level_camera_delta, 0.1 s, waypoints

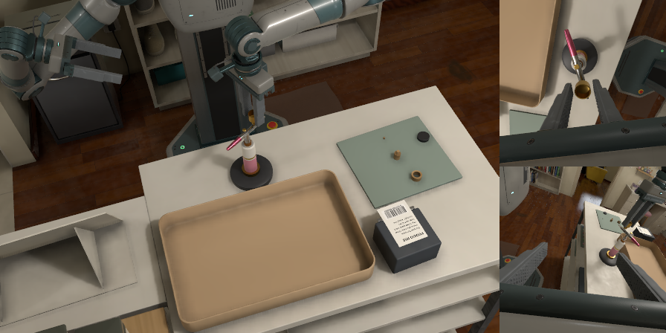R -434 1034 1138, 90 44 9, 20 -22 -95, 128. L -76 1093 989, 0 100 1, -64 0 77, 38. Base. Camera 2189, -6 80 60, 100 8 0

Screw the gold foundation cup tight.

R499500500500500500500 L500499500500453500500 B499500500
